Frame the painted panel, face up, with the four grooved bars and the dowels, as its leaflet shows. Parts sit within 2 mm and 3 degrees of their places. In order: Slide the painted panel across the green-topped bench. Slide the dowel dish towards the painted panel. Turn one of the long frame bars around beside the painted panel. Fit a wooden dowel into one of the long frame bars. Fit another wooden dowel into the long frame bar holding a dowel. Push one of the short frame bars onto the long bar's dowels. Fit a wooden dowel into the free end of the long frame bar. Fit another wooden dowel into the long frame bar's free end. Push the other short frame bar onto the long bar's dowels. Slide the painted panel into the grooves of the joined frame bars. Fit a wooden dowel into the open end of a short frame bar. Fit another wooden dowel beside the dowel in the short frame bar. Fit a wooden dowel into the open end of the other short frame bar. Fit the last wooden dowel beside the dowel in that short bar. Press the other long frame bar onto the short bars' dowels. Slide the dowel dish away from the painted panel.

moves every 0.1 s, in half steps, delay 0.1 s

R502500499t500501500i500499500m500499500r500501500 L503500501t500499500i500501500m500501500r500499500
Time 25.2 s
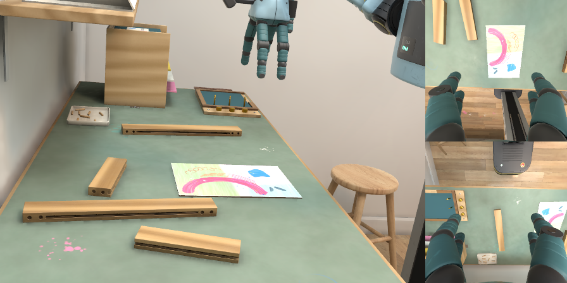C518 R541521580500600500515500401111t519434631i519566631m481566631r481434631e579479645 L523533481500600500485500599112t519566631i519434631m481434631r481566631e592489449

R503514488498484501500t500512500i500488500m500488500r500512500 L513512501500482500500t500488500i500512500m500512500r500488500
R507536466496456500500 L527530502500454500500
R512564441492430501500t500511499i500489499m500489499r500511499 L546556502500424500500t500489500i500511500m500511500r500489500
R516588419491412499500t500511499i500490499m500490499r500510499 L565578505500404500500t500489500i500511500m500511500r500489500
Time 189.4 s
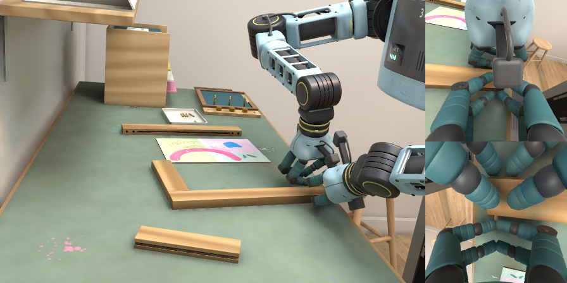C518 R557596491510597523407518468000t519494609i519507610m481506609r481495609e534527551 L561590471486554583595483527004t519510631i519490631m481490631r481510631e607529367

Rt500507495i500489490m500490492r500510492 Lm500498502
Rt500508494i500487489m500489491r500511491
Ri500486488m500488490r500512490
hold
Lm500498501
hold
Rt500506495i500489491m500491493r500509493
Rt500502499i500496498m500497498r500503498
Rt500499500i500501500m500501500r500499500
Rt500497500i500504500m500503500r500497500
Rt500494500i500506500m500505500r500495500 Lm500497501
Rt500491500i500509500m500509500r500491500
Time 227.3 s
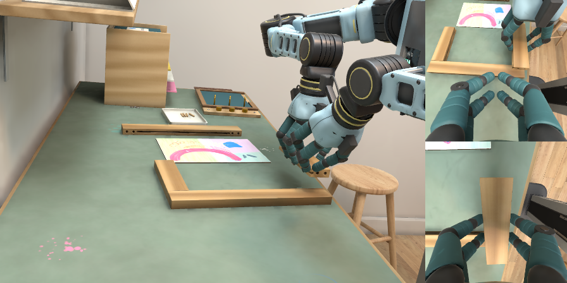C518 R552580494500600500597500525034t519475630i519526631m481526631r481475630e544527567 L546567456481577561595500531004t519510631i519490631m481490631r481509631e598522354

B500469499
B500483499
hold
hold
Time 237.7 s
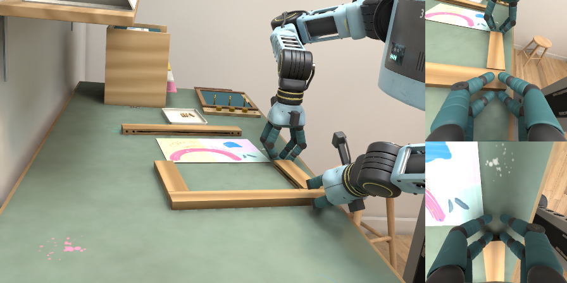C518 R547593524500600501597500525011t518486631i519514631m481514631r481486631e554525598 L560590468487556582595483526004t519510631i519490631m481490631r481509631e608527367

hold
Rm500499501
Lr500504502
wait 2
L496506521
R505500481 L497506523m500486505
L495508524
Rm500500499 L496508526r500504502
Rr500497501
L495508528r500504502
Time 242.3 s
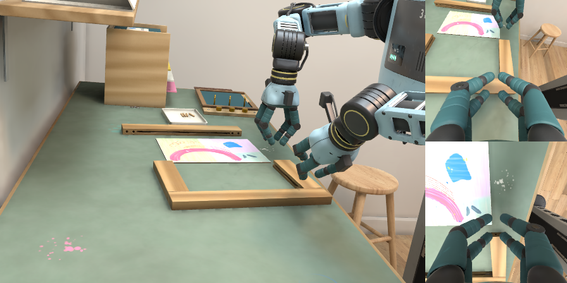C518 R542583529500600500597500525011t518486631i519514631m481514631r481486631e559519603 L551575466486567573596491526004t519510631i519490631m481480634r481511632e603522367

hold
hold
L502498499498500501500
hold
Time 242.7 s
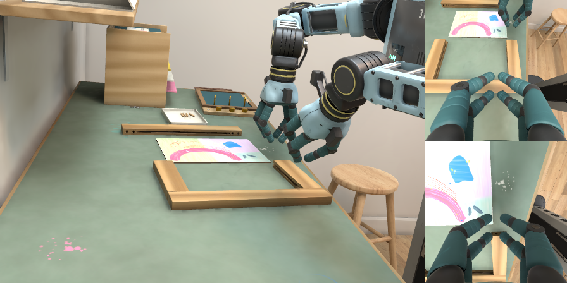C518 R542582529500600500597500525011t518486631i519514631m481514631r481486631e559519604 L545568466483576563596500526004t519510631i519490631m481489632r481510631e598522368

hold
hold
R477480517496500500500t500488500i500512500m500512500r500488500 L494490511498478481500t500502500i500498500m500499499r500502500
R447464534492500497500t500476500i500524500m500524500r500476500 L485480522497454462500
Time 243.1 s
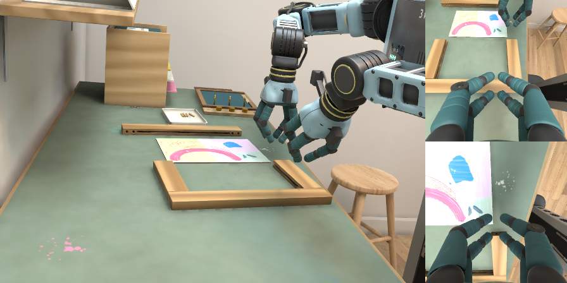C518 R542582529500600500597500525011t518486631i519514631m481514631r481486631e559519604 L545568466483576563596500526004t519510631i519490631m481489632r481510631e597522368

R405462558488498497500 L477478532495428443500
R374474576485498496500 L472486540493412433500m500499500e406518545
R358492585486498497500 L468496548493402429500e398518557
R357506587486498497500m500503500 L463504555492396430500
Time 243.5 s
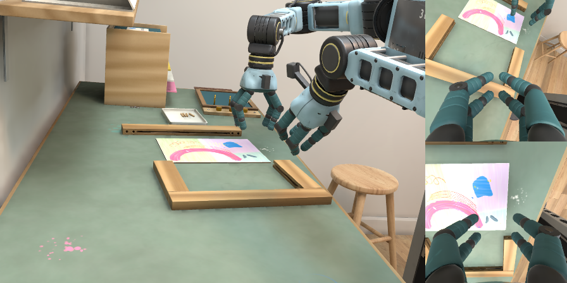C518 R527577538503600494597499526057t518463631i519536631m481536631r481464631e563516607 L541565470485582555577475559008t519512631i519488631m481488631r481512631e588525372

R373516578487498499500 L458510559491392434500
R392524568488500498500 L455514563488388437500
R417530551489500500500 L453518568488386442500
R441532536492500501500 L451522569488384446500
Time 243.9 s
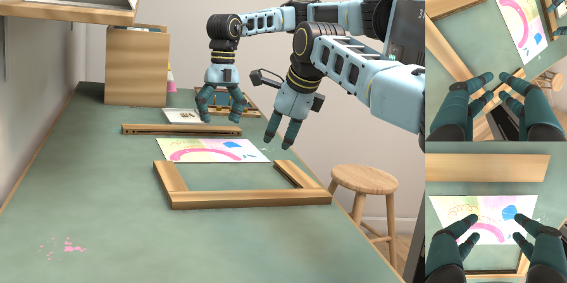C518 R507579549505599486596499527059t518463631i519538631m481538631r481462631e563516607 L535567479489590542519460590008t519512631i519488631m481488631r481512631e571528384

R466526521 L450526571486382452500
L452528571485380454500
L451530569485380459500
L453532568482378464500
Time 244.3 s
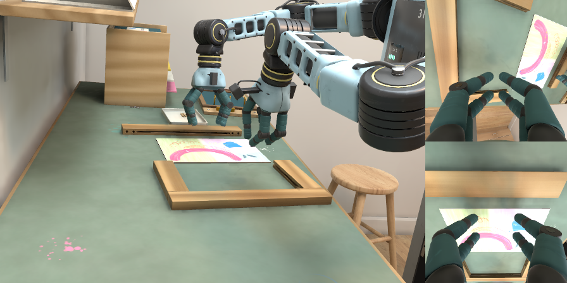C518 R501583553505598483596500527059t518463631i519538631m481538631r481462631e561517606 L527571489492595530460469586008t519512631i519488631m481488631r481512631e558530401

L455534563482378468500
L458534559479376472500
L464534553479376476500
L467532545479378481500
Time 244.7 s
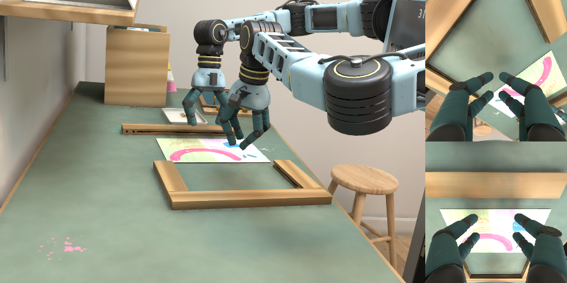C518 R501583553504598483596500527059t518463631i519538631m481538631r481462631e561517606 L519577500497599514408492537008t519512631i519488631m481488631r481512631e552531420

L475534537480390489500
L480534528484410494500
L488526518488440497500
hold
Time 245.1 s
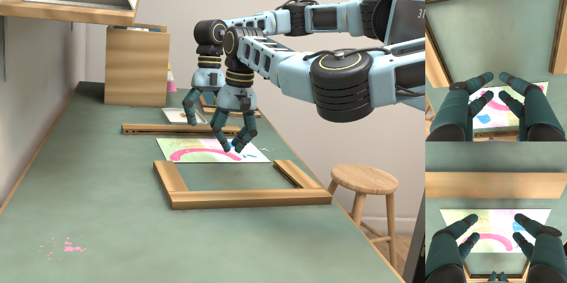C518 R501583553504598483596500527059t518463631i519538631m481538631r481462631e561517606 L515582506500600502402500482008t519512631i519488631m481488631r481512631e551531436

L499504503498488501500
hold
hold
hold
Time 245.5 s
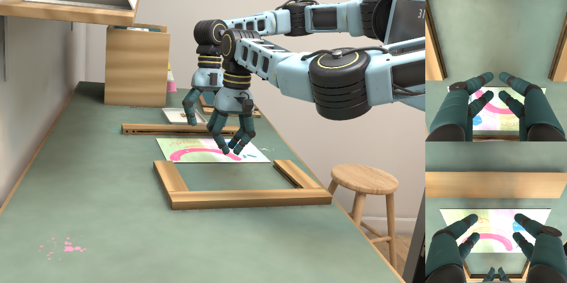C518 R501583553504598483596500527059t518463631i519538631m481538631r481462631e561517606 L514584507500600500404500473008t519512631i519488631m481488631r481512631e551531439

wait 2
L501500497
R503498497 L502500495
hold
L502498495
hold
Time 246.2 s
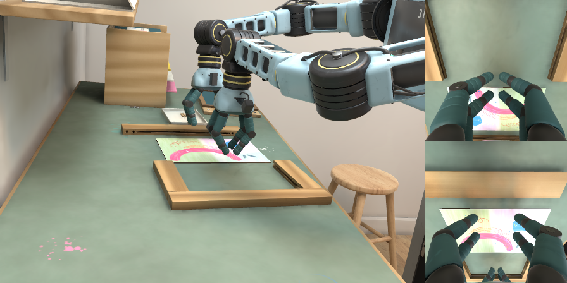C518 R501583553504598483596500527059t518463631i519538631m481538631r481462631e561517606 L514584507500600500404500473008t519512631i519488631m481488631r481512631e551532439

hold
hold
R499516498 L499518503
R496534500 L494536507
R496544500 L494546507
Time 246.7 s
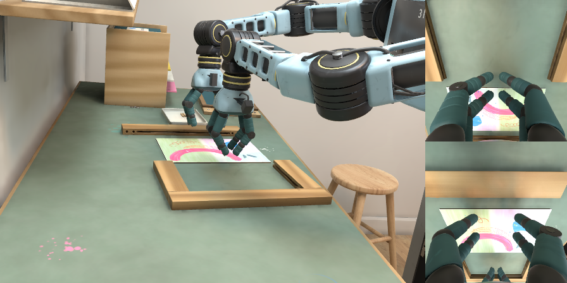C518 R501584553504598483596500527059t518463631i519538631m481538631r481462631e561517606 L514585507500600501404500473008t519512631i519488631m481488631r481512631e551532439

R497542499 L495544504
R499536498500500500500 L499538503500500500500
R503530497 L501532502
R505522491 L502522504
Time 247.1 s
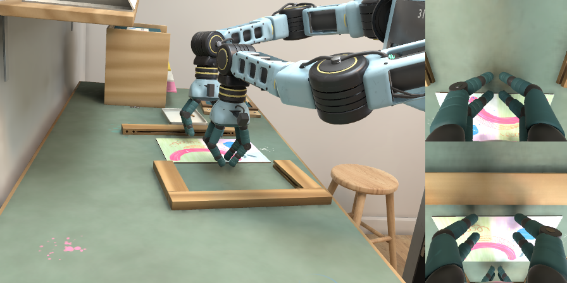C518 R500591553505598483596500527059t518463631i519538631m481538631r481462631e560520604 L513592508500600500404500473008t519512631i519488631m481488631r481512631e552534442

R504512489 L501512506
R504504489 L501504506
Rt500499500
hold
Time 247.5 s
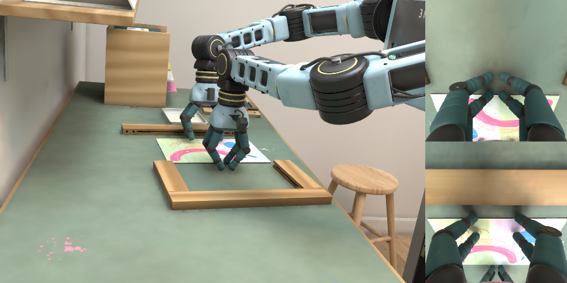C518 R500593552504598483596501527059t518463631i519538631m481538631r481462631e560521604 L513594509500600500404500473008t519512631i519488631m481488631r481512631e553534443

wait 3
Rt500499501
hold
Rt500498501
hold
Rt500498500
Ri500501500 Lm500499501
Lt500499500r500501501
R505502491t500498500 L502498499
R506500489 L505494496
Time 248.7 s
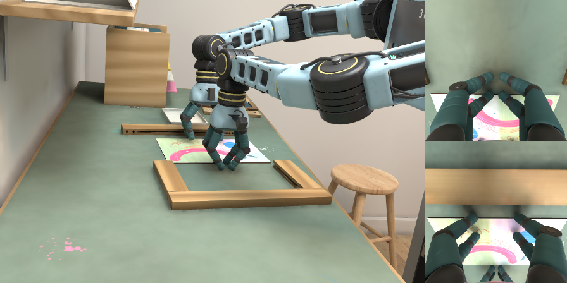C518 R500593552504599483596501527059t519463631i519538631m481538631r481462631e560521604 L513594509500600500404500473008t519512631i519488631m481488631r481512631e553534444

R507498482t500497500e491498493 L506490489500498500500t500501500
R509498476499498498500e488496492 L511488485t500501500
R509498476 L511486485
R508500479t500498501 L510486487502498499500r500500499
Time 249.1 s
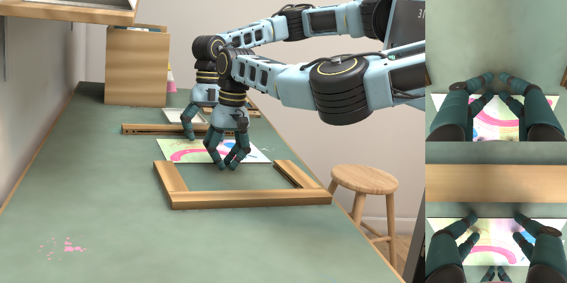C518 R501593551504599483596501527059t519462631i519538631m481538631r481462631e559520603 L513593508500600500404500473008t519512631i519488631m481488631r481512632e552534442

hold
R505500491499500498500 L506492498m500498500
hold
hold
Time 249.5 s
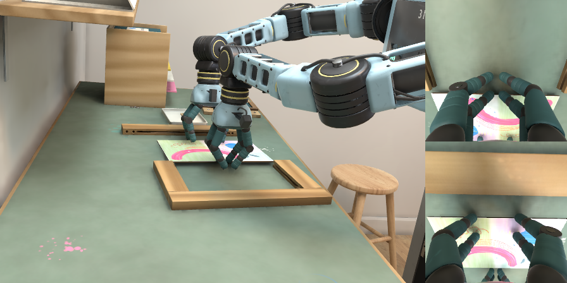C518 R502593549504599483596501528060t519461631i519538631m481538631r481462631e559520603 L514592506500600500404500472008t519512631i519488631m481489631r481512631e552534439

Rt499499500 Lm500497501
R502500495 L502498499501500502500
Rt499500500 Lm500497501
L503498501m500497501
L503498501
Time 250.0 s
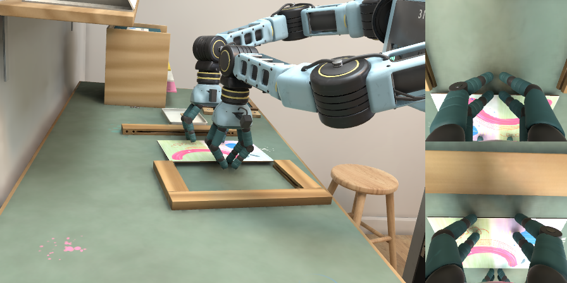C518 R501593549504599483596501528061t518461631i519539631m481538631r481462631e558520603 L514592506500600500404500472008t519512631i519488631m481488631r481512631e552535439

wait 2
R500500489499498498500t501500500 L503498497502496499500
R497500484499496498500 L503498492502494499500
R497500482499494498500 L505498491
R498500486i500499500 L504500489500496500500m500499500
R502500488 L504502489m500501499
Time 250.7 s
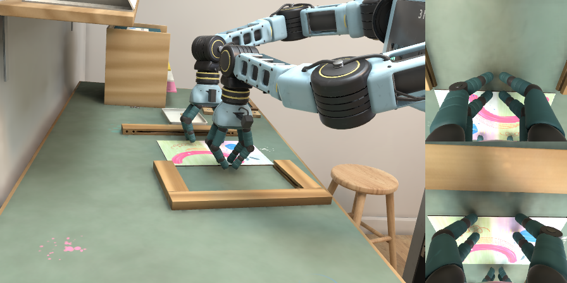C518 R501593547505598483595500530060t519462631i519539631m481538631r481462631e557520602 L514591505500600500405500470008t519512631i519488631m481486632r481512631e552535438

R504500489 L502502490m500502499
R502500490 L501500491
R501500491t499499500 L499498492
R501500491
